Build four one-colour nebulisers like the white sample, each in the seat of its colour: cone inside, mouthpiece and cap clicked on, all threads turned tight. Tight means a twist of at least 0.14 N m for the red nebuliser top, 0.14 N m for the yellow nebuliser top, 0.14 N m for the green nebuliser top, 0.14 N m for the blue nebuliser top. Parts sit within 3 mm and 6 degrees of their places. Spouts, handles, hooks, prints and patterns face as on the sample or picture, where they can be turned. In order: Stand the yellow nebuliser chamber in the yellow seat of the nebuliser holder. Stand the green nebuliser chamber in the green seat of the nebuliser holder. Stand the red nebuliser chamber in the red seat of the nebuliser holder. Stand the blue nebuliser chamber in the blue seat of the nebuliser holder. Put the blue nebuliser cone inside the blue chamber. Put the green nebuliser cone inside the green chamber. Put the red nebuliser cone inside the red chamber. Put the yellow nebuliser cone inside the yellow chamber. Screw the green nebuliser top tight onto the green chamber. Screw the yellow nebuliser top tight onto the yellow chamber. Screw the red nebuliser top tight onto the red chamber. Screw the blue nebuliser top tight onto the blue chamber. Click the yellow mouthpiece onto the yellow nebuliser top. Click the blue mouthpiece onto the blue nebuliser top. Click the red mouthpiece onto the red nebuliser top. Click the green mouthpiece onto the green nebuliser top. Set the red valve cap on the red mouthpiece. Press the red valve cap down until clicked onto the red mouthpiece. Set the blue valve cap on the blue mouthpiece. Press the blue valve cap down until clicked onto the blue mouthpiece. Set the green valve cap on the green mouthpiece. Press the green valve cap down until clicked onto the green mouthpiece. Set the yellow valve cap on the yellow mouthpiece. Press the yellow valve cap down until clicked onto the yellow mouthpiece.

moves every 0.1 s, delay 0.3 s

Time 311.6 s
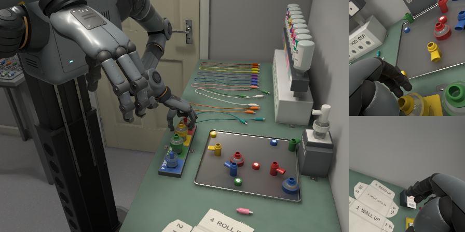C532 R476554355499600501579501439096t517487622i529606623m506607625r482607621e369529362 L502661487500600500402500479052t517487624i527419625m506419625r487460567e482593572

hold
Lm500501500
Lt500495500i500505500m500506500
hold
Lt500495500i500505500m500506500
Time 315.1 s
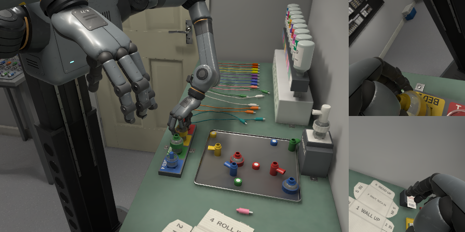C532 R477555355499600501579501439096t517487622i529606623m506607625r482607621e369530362 L502663487501600499579500561039t519482623i526426624m506426625r486457556e516558564

hold
Le503497497
Le507492493
Le508492491
Le508491491
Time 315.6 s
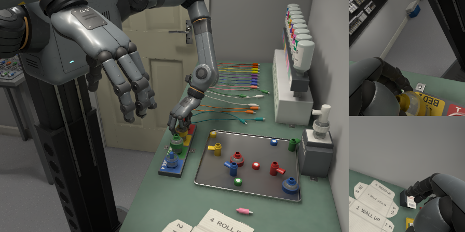C532 R477554355499600501579501439096t517487622i529606623m506607625r482607621e369529362 L501663487501600498578500562039t518482623i526426625m506426625r486457556e516557564

Le507491492
Lt496477495m500513496e508491490
Le508491490
Le507492491
Lt497483497i500508499m500509497e506493492
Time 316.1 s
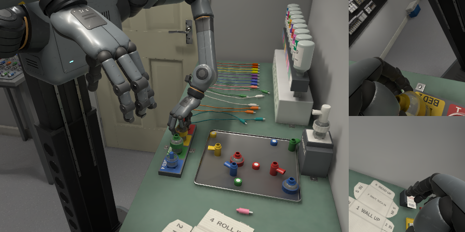C532 R477554355500600501579501439096t517487622i529606623m506607625r482607621e369529362 L501663487501600498578500562039t518482623i526426625m506426625r486457556e520552560

L501499499t499495499i500502499m500503499
Lt500501500i500499500m500499500
L500498500t500501500i500499500m500499500
L500498500t499502500i500498500m500498500
L500498500t500502500i500498500m500498500
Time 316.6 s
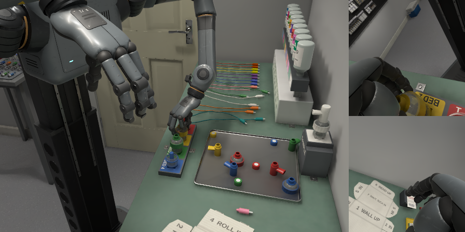C532 R477554355500600501579501439096t517487622i529606623m506607625r482607621e369529362 L502663487501600498578500562041t518483623i526426624m506425625r486457556e522549557

L501495499500498500500t499505500i501494500m500493500r500501502
L504487497500491500500t499506500i501493500m500492500r500501505
L510480493500483500500m500494500r500501505
L521482484500476500500t499502500r500501505
L532488477500471501500r500501505
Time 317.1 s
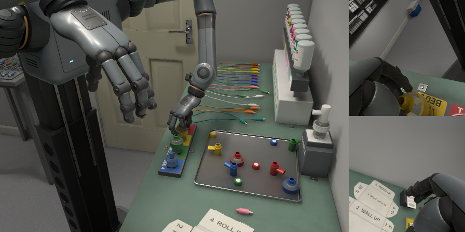C532 R477554355499600501579501439096t517487622i529606624m506607625r482607621e369529362 L503660486502600499575500566053t518489624i527419625m506418625r487458558e521547558

L538495473500469501500r500501505
L540499472500468500500
L539502472500468500500
L538504473500468499500
L537505472499469499500
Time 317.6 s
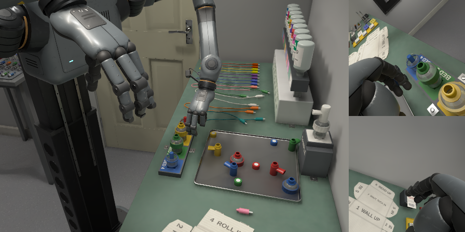C532 R477554355499600501579501439096t517487622i529606623m506607625r482607621e369529362 L520654475501600499531500595058t517491624i527417625m506416625r487460566e520545559

L538507472499469500500
L538511473500468500500
L535513474500470499500
L526514481500476499500
L517513489500483499500
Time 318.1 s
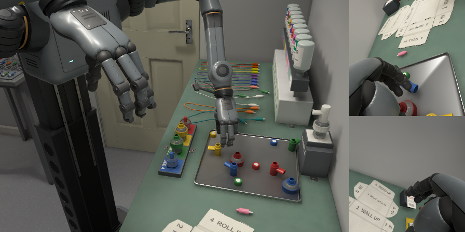C532 R477554355499600500579501439096t517487622i529606623m506607625r482607621e369529362 L541657460500600499471501596058t517491624i527417625m506416625r487460567e527549548

L507508495500491499500
L501503499
hold
L499500500500500500500
hold
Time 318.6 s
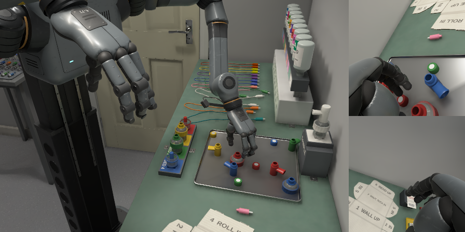C532 R477554355499600501579501439096t517487622i529606623m506607625r482607621e369529362 L550662455500600499447501585058t517491624i527417625m506416625r487460567e530554542

L500500500
L500503500
L500513500
L499522500
L500523500
L500520500
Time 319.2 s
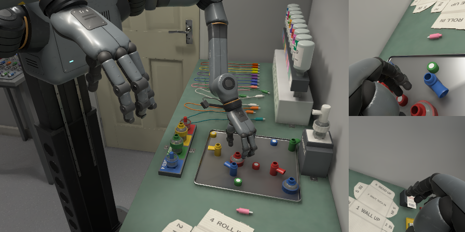C532 R477554355499600501579501439096t517487622i529606623m506607625r482607621e369529362 L550665455500600499447501585058t517491624i527417625m506416625r487460567e530556541

L500514500
L500508500
hold
hold
hold
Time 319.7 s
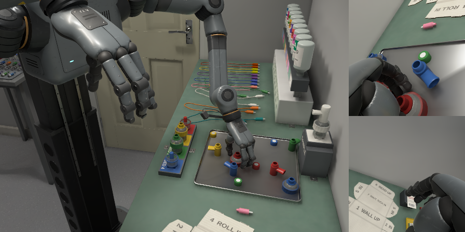C532 R477554355499600501579501439096t517487622i529606624m506607625r482607621e369529362 L550674455500600499447501584058t517491624i527417625m506416625r487460567e529564540

L500500501t500499500i500501500m500501500
Lt500495500i499505500m500505500
L500500500
Lt500495500i500505500m500505500
Lt500496500i500505500m500506500
Lt500496500i500505500m500506500
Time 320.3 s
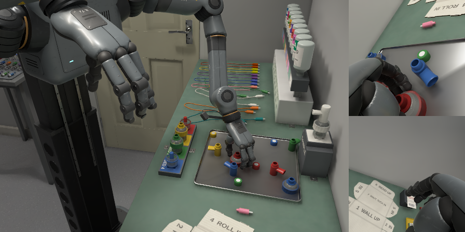C532 R477554355499600501579501439096t517487622i529606623m506607625r482607621e369529362 L550674455500600499447501585053t517488624i527419625m506419625r487460567e529565540

Lt500496500i500505500m500506500
Lt500501500i500505500m500501500
Lt500494500i500502500m500503499
Lt501484498i500505499m500507498r500500497
Lt502475495i499509498m500511496
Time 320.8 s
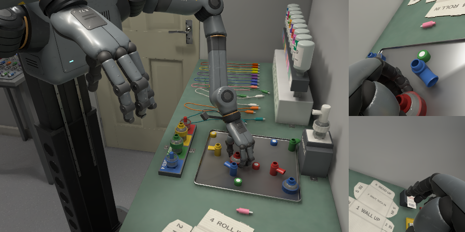C532 R477554355499600501579501439096t517487622i529606623m506607625r482607621e369529362 L550674455500600499447501585043t517485624i526426625m506425625r487460567e529565540

L500498500t502476495i499510498r500500497
L500496500t502475494i499513497m500514496r500500497
L500488500r500500497
L499477501r500500497
L497470510501501500500r500500497
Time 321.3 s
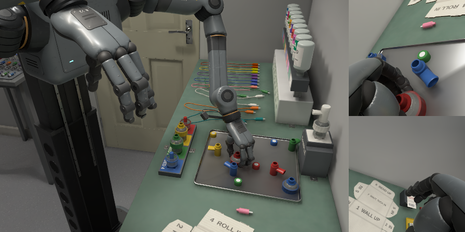C532 R477554355499600501579501439096t517487622i529606623m506607625r482607621e369529362 L550673455500600499447501584040t517482624i526426625m506426625r487459563e529564540

L492468524501502500500
L487472535r500499497
L483479542499501500500
L479487545500502500500
L476492544500502501500r500499499
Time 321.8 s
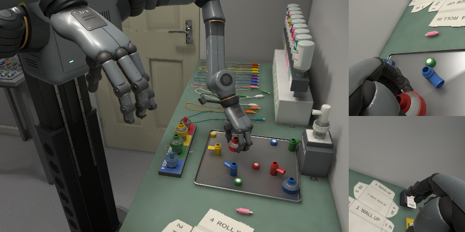C532 R477555355499600501579501439096t517487622i529606623m506607625r482607621e369529362 L546659463501600500448501585040t517483624i526427624m506426625r487459559e526550550

L472494541
L469497540500501501500
L466499538500502500500
L464500535501502500500
L461502532501502501500
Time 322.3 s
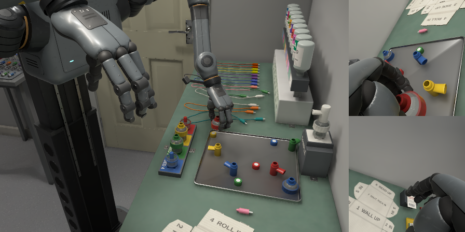C532 R477554355499600501579501439096t517487622i529606623m506607625r482607621e369529362 L532654486501600499450501587040t517483624i526427624m506426625r486458557e512540567

L460504529
L464505524500501501500
L472506516
L483505509500501501500
L494502503
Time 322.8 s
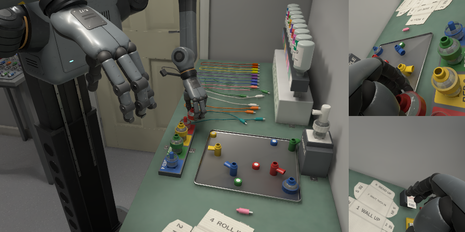C532 R477554355499600501579501439096t517487622i529606624m506607625r482607621e369529362 L512655502501600499452501588040t517483624i526427624m506426625r486458557e506534571

hold
hold
L500501500
L500504501500500498500
L500507501500500497500
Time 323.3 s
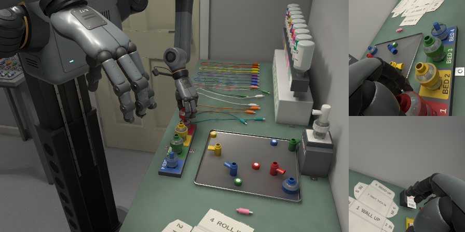C532 R477554355499600501579501439096t517487622i529606623m506607625r482607621e369529362 L506657505500600499453501588040t517483624i526427624m506426625r486458557e505534572

L500508500
L500507500
hold
hold
hold
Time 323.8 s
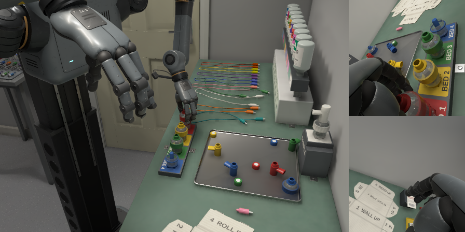C532 R477554355499600501579501439096t517487622i529606623m506607625r482607621e369529362 L506659505503600499453502588040t517483624i526427624m506426625r486458557e506536572

L499501500
L500504500
L500506500
L500506500
L499504500
L500499500
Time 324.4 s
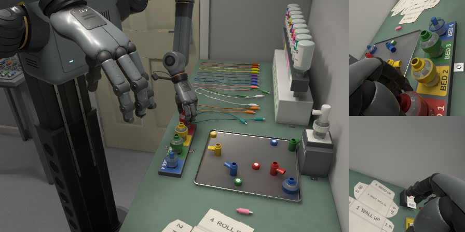C532 R477554355499600501579501439096t517487622i529606623m506607625r482607621e369529362 L506661505503600499453502588040t517483624i526427624m506426625r486458557e507539572

hold
L500500500
hold
hold
hold
